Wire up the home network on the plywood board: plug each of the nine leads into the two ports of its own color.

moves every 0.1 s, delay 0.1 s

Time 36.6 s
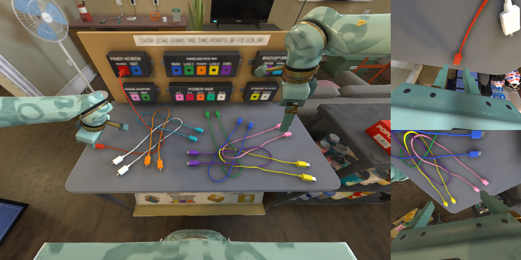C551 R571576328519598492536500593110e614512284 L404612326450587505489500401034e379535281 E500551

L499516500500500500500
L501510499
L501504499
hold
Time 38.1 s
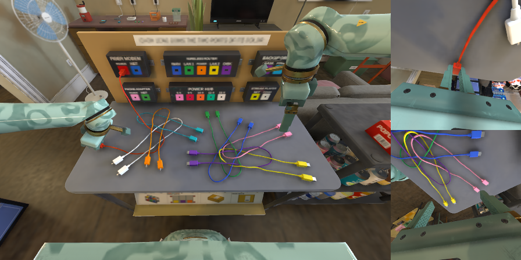C551 R571575328519598492536500593110e614512284 L405613326450587505488500401016e380537282 E500551

L533469511499509498500
L542472514497516496500
L547476516496522494500e516491516
L550481517497525494500
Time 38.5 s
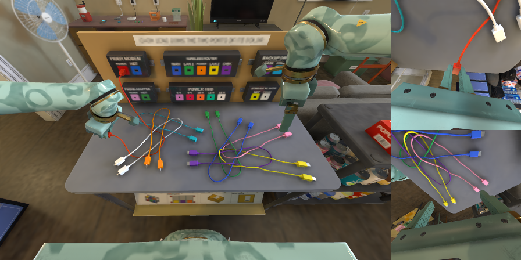C551 R571575328519598492536500593110e614511284 L423600332458590513466497406016e387529289 E500551

L550485518498527495500
L551487519499528496500
L551490519500527496500
L550493520501527497500
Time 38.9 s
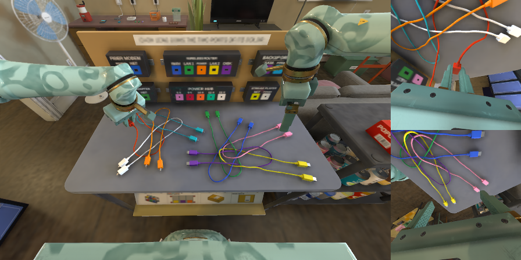C551 R571575328519598492536500593110e614511284 L442594339469592524435498424016e394527294 E500551

L551494521502528498500
L551496522503527499500
L550498523505527500500
L550500524506527501500
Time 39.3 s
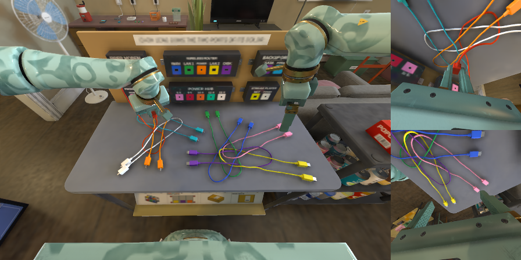C551 R571575328519598492536500593110e614511284 L465592348484592536410501457016e406526302 E500551

L549502526506526501500e528509512
L548506529506524502500e532513512
L545510531506520502500e535515511
L537513530505513501500
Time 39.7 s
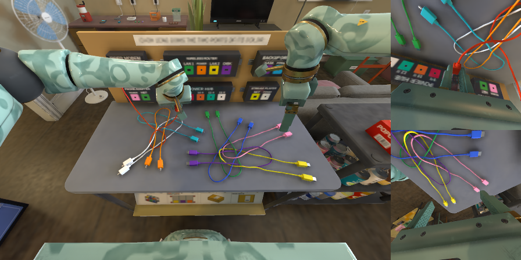C551 R571575328519598492536500593110e614511284 L486594360497588547400500493016e420529307 E500551

L526513527503505500500
L514513521
L505510514501500500500
L501506508
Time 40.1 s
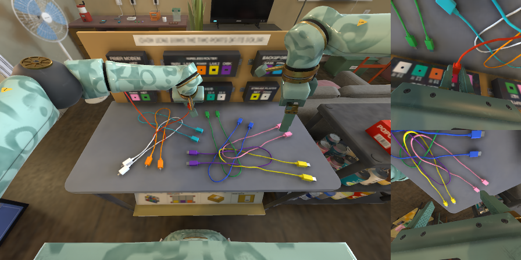C551 R571575328519598492536500593110e614511284 L496600370500587550400500501016e432535310 E500551

L500503503
L499501501
hold
hold
hold
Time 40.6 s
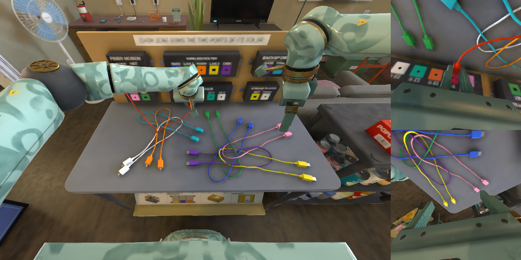C551 R571575328519598492536500593110e614511284 L497601372500586550400500501016e434537310 E500551

hold
L499500508
L499501517
L500500519
L500499515
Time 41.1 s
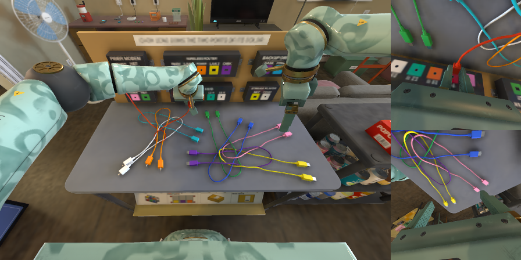C551 R571575328519598492536500593110e614511284 L496602375500587550400500501016e436538310 E500551

L499499514
L500500515501500499500
L500500517503499500500
L499500519505499500500
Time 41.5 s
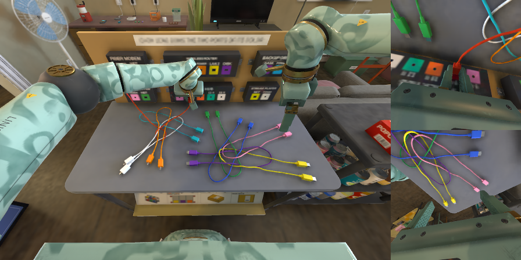C551 R571575328519598492536500593110e614511284 L497602383501587550400501501016e441540311 E500551

L499500517
L499501514503500500500
hold
hold
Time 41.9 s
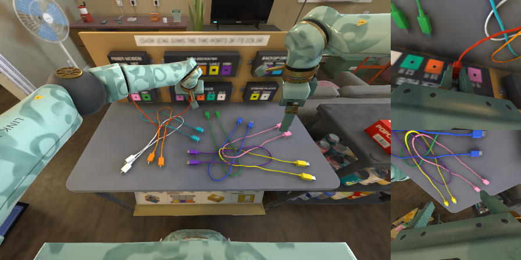C551 R571575328519598493536500593110e614512285 L497602385500586551400500500017e443540312 E500551

L498500506502500500500
L498500499500500500500
L499500498
hold
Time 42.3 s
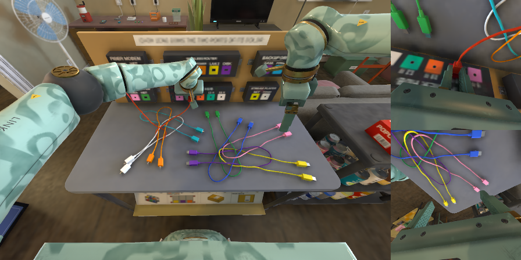C551 R571575328519598492536500593110e614511284 L496602383500586551400500500016e441539310 E500551

hold
hold
L500500498499500500518
hold
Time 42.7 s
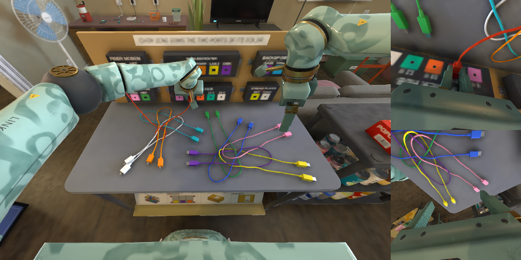C551 R571575328519598492536500593110e614511284 L497602383500586551400500500016e441539310 E500551

hold
hold
L500499500
hold
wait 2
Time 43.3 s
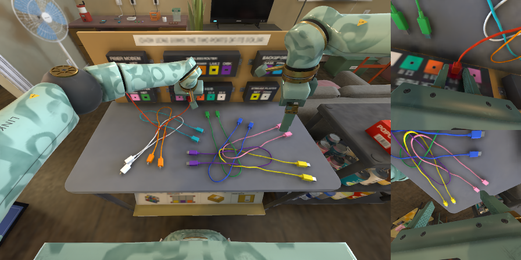C551 R571575328519598492536500593110e614511284 L497602383500586550400500500034e441539310 E500551

R500500499500500500460 L498492491
R499500500500500500460 L494483482
R490502502500500499460 L485477472500498499500
R479505504500499499460 L476474466498496498500e460481495
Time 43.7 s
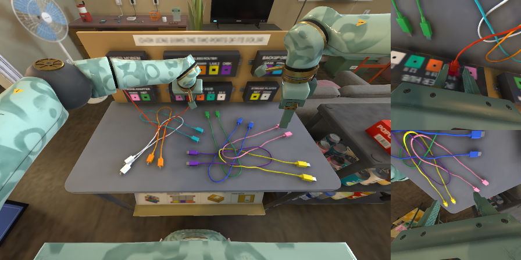C551 R570576328519598492536500593070e614512284 L495597378500586551400500500034e437536310 E500551

R467508508500497497500 L466476464495489495500
R459511510499496495500 L460479464493480493500
R453513512499495493500 L457482466491475492500
R450515512499495492500 L457485468491473492500
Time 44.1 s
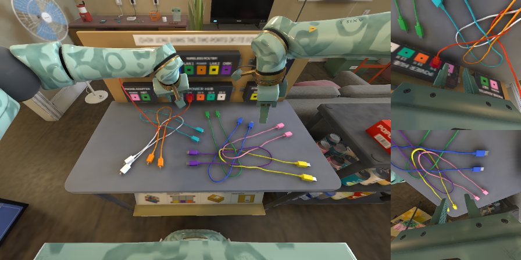C551 R556580332525596492532500595040e602512294 L480587363498590544402508479034e419528307 E500551

R449517513499494492500 L456487469491471492500
R449518513499494493500 L454488470491470493500
R449519513499494493500 L453489471492470495500
R450521512498494492500 L453491472492471496500
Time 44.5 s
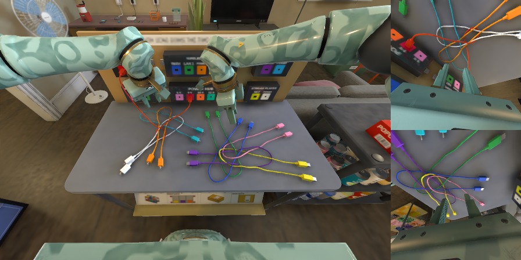C551 R533587338537592492524499597040e576515305 L461582350492595531421513440034e403524300 E500551

R451524512498494492500 L452492472493470496500
R454526512498494493500 L451493473493469497500
R463526509499496495500 L451493473494469499500
R474524507 L452493474494470500500
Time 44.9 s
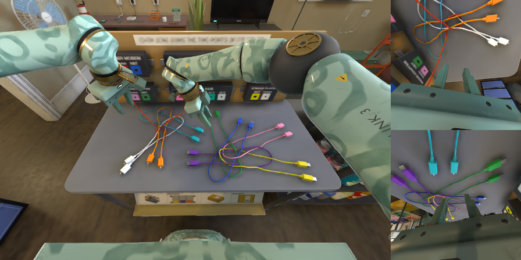C551 R511599343549587492515501599040e539529306 L438578338485598515460508409034e387523287 E500551

R485519505501499499500e478527493 L451494474494470501500
R494514502 L451495475495472502500
R499508501 L454496477497479503500
R500503501 L459496480498487502500
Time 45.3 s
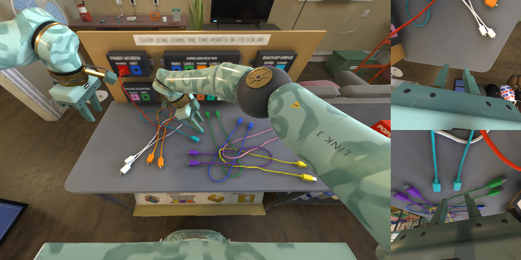C551 R507606345550586493515500599040e533536304 L419576329481598503494502400034e379523278 E500551

L469497485499494501500
L479498489499498501500
L490499494
hold
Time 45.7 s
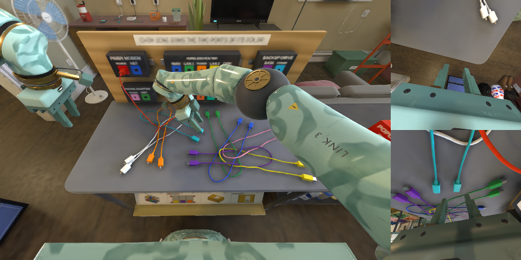C551 R507606345550586493515500599040e532537304 L407575324479598500502500400034e372524268 E500551

hold
hold
hold
R500509502500499501500
R500519505500498501500
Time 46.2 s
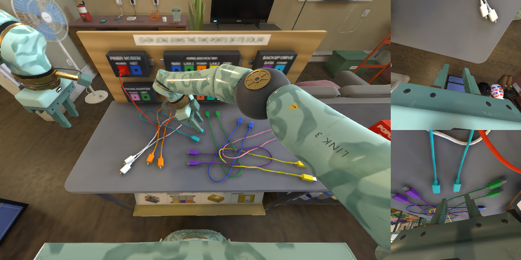C551 R507606345550586493514500599040e532537304 L407575323479598500503500400034e372524268 E500551

R500521504e494522496 L500500500
R500518501
R500512500
R500505500
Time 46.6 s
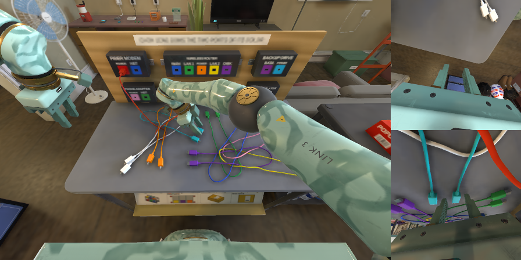C551 R507615347549587493513500599040e530546302 L407575324479598500503500400034e372524268 E500551

hold
hold
hold
R500499500500500500460
hold
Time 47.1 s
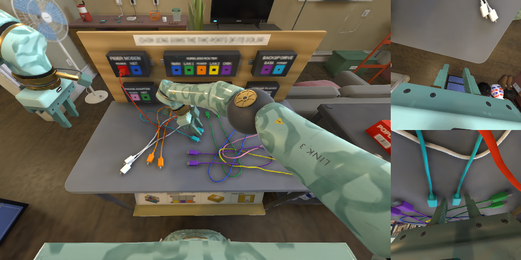C551 R507616347549587494513500599040e529546302 L407575324479598500503500400034e372524268 E500551

hold
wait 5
R501500500
hold
hold
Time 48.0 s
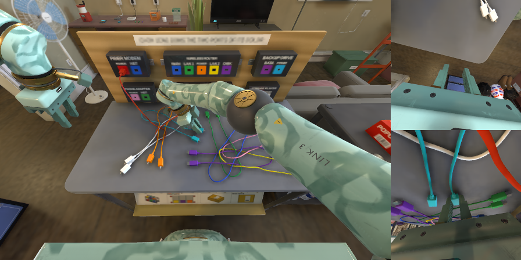C551 R507616347549587494513500599016e529546302 L407575324479598500503500400034e372524268 E500551

R501500499
hold
R501498499
R505490496
R511480491
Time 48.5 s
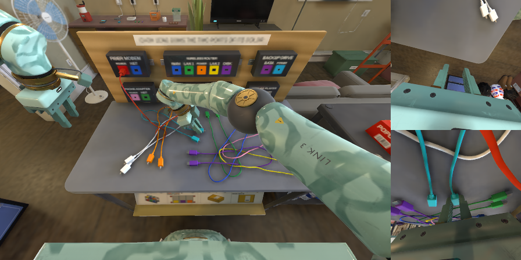C551 R507615346549587494513500599016e532544303 L407575324479598500503500400034e372524268 E500551

R522472487499498501500
R532468485498494503500
R540467486497487505500
R543468488497480507500
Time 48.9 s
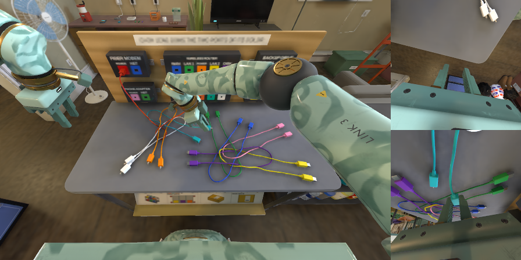C551 R516605342548588496508500600016e548532308 L407575324479598499503500400034e372524268 E500551

R543469489497475507500e570471494
R544470490497472507500
R544473492498472506500
R545473495499471505500
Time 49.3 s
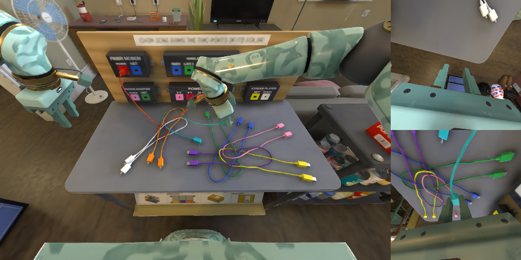C551 R534592337537592508472502596016e577519306 L407576324479598499503500400034e372524268 E500551

R545473497500471504500
R545473499501472503500
R545474502502472501500
R544476506503471500500
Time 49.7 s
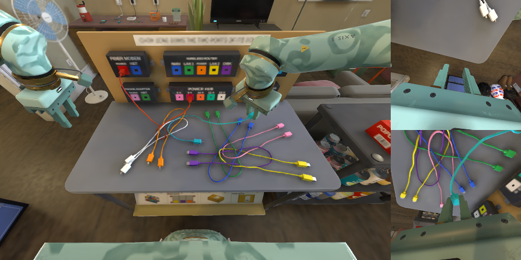C551 R554580336524594523434499575016e604511293 L407576324479598499503500400034e372524268 E500551

R544477512505471499500
R543478518506471499500
R539482525506472498500
R535485533507473496500
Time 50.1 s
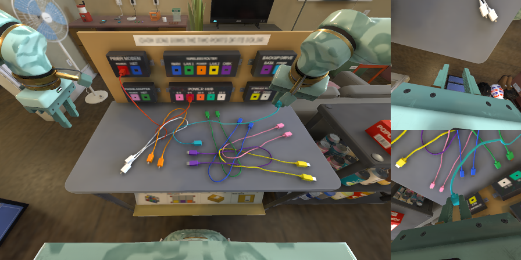C551 R572570341511592537409495540016e622512275 L407576324479598500503500400034e372524268 E500551

R529491543508475496500
R522496549507480496500
R514500546505488497500
R506502538
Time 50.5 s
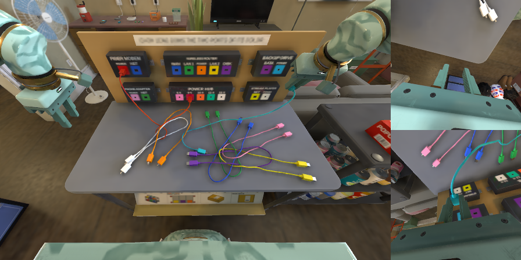C551 R586566358501587548400498505016e626516271 L407575324479598500503500400034e372524268 E500551

R501502528
R499502518
R499501510
R500501504
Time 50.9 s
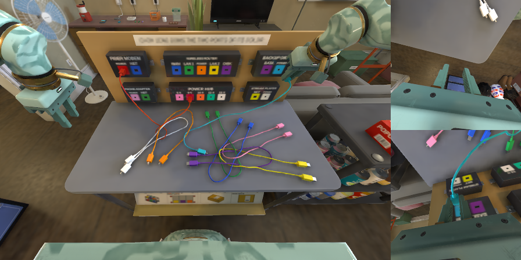C551 R588567371500586550400499501016e621516279 L407576324479598500503500400034e372524268 E500551

R500500501
hold
hold
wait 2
R499499509501499500500
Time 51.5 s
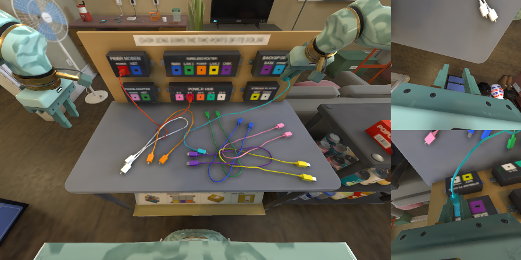C551 R588567372500586550400499501016e620516280 L407576324479598500503500400034e372524268 E500551

R498498518
R498499519
R500499516
R500499514
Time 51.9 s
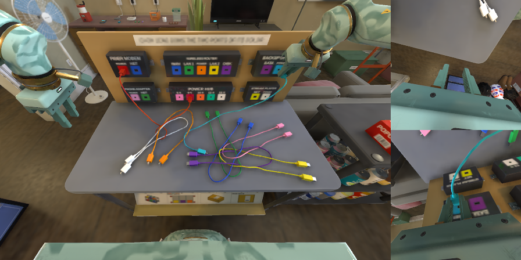C551 R587567378499586551400499500016e617517284 L407576324479598500503500400034e372524268 E500551

R500500515501500499500
R500500517503500499500
R501500519504500500500
R501500516504500500500
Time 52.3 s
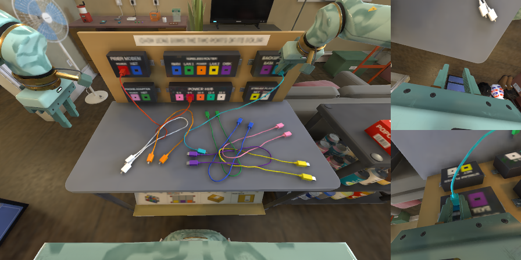C551 R587567385499586551400500500017e612518290 L407575324479598500503500400034e372524269 E500551

hold
R502501512
hold
R502501511
R501500505501500499500
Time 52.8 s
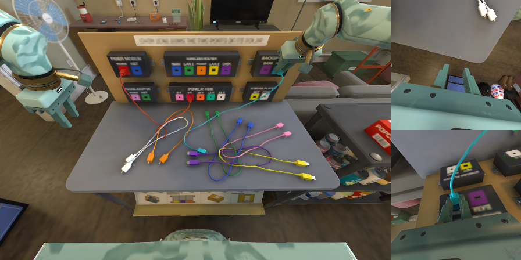C551 R587567386499586552400499500016e612518290 L407575324479598500503500400034e372524269 E500551

R501500499500500499500
R501500498
R500500499500500500500
hold
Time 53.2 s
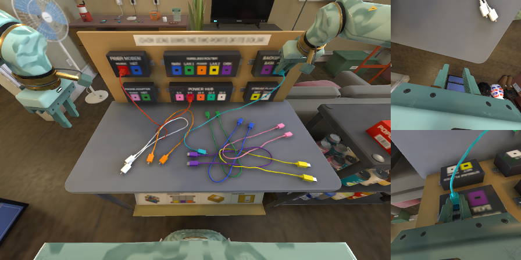C551 R587567384500586552400500500016e613517288 L407576324479598499503500400034e372524268 E500551

hold
hold
hold
R501500499500500500518
hold
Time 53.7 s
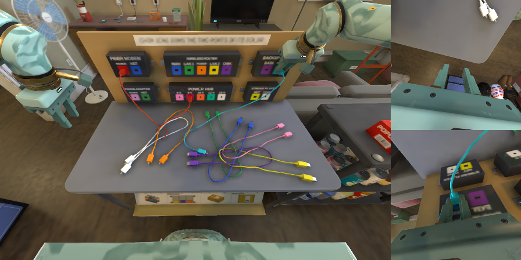C551 R587567385500586552400500500019e612517288 L407576324479598500503500400034e372524268 E500551

hold
hold
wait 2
R500495488 L512502499500500500495
R500491476 L525504498500500501500
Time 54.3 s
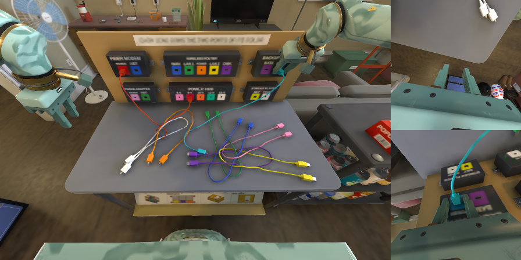C551 R588567384500586551400500500034e613518288 L407576324479598500503500400034e372524268 E500551

R501488464498505502500 L539506496500501503500
R501488458495511505500 L549509495500502504500
R501491463493521509500 L555512496500502505500
R500495470490529511500 L559513496500503506500e537505544
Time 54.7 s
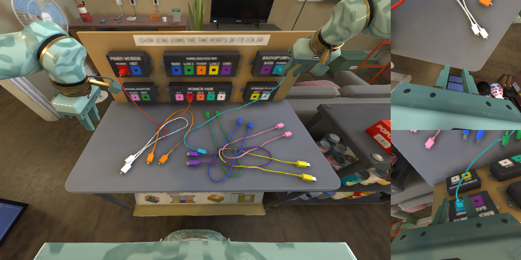C551 R587562369501588548401495512034e620514279 L425579322474597500501500400029e379523278 E500551

R500497472489534511500 L561514496500503506500e546505545
R500498472489536510500 L562515495500503506500e554505543
R501499472490536508500 L560515495501503507500e558506538
R500501472491536507500 L561516495500503507500
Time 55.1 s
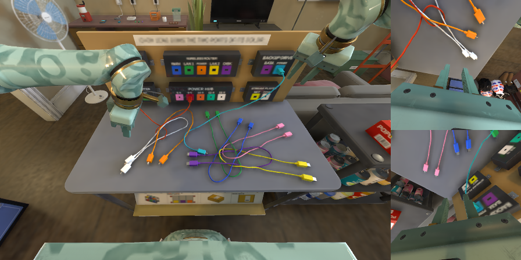C551 R588561357507594532421485559034e621512276 L452586320464593501496500400029e399524297 E500551

R500503473491536505500e498494499 L560518495500503506500
R500505474492536504500e497493500 L559519496500503506500
R500507474493537502500 L559522496500503506500
R500508475493537501500 L556523496500503505500
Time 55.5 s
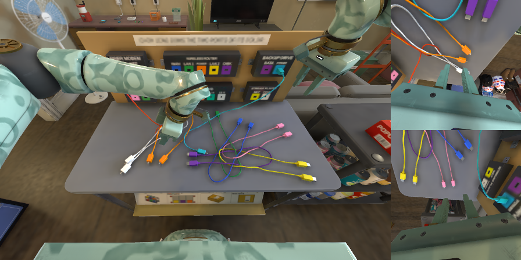C551 R587563345512598515465490593034e620509276 L478594318455589503492499400029e428528309 E500551

R500511475493537499500 L546524497500502504500
R500513477494536497500 L534523498
R499515478496531496500 L520519499
R499517479497524497500 L509514500
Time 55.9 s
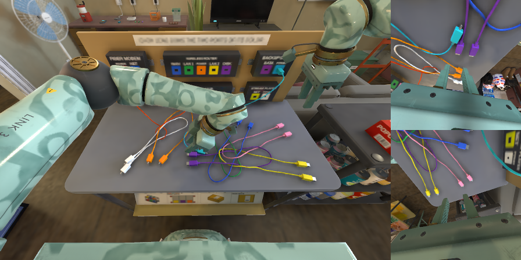C551 R587568335518598498519499598034e619510277 L496604316450587504490498401029e453535309 E500551

R500517482498514498500 L503508500
R500515487 L501504500
R500508493 Le499504500
hold
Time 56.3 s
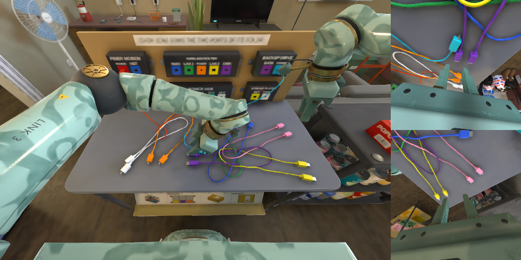C551 R587575328520598492535500594034e621513276 L498607316450587504490499401029e456538309 E500551

hold
hold
L499508499
L499517498
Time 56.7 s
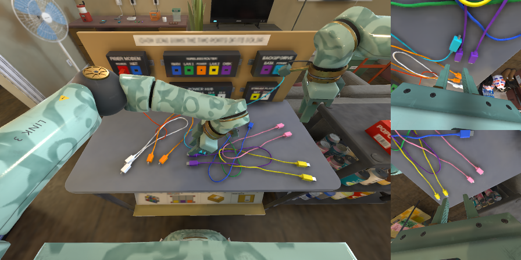C551 R588575328519598493535500594034e622513276 L498608316451587504490499401029e455539309 E500551

L499519499
L499516499
L500510500
L500504500
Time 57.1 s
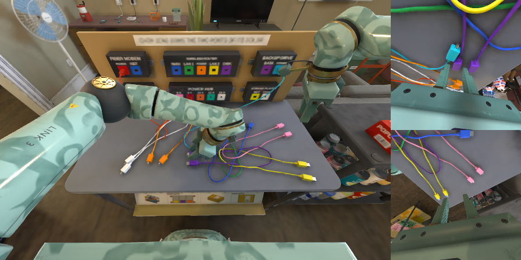C551 R588575328519598493535500594034e622513276 L498616315451587504490499401029e456545308 E500551

hold
hold
L499500499500500500471
hold
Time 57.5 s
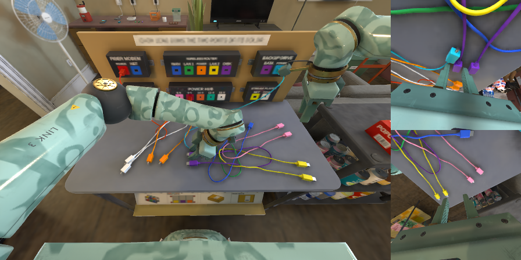C551 R588575328519598493535500594034e622513276 L498616316451587504490499401029e456545308 E500551

hold
hold
hold
hold
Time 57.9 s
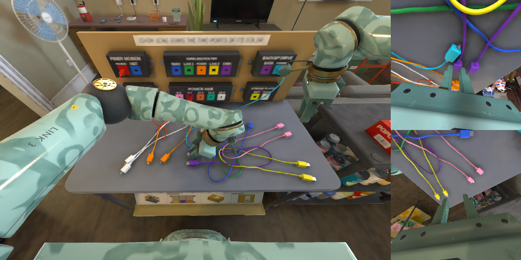C551 R587575328519598493535500594034e622513276 L498616315451587504490499401016e456545308 E500551

L495495497500498500500
L489490493500495500500
L480488488500493500500
R499500499 L473489484500492500500
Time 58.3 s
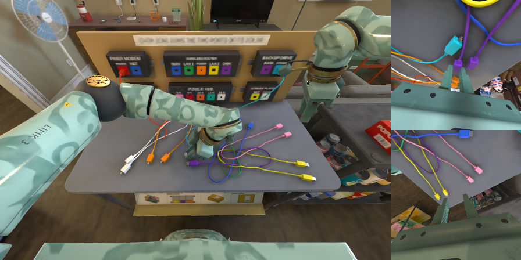C551 R587575328519598493535500594034e622513276 L494613314451587502495499400016e453544309 E500551

L468491482500491500500
L465494480499490500500
L464497479499489500500
L464500478499489501500
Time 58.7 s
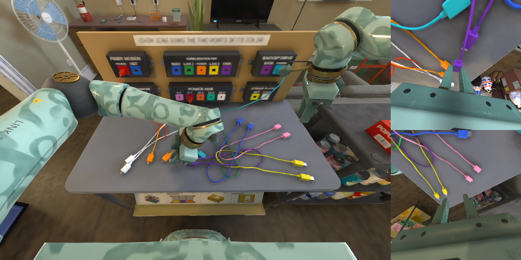C551 R587576328519598493535500594034e622513276 L480610306452587495508499400016e439542310 E500551

L464503479500489501500
L466506480500490501500
L471508483499491501500
L478509487499493501500
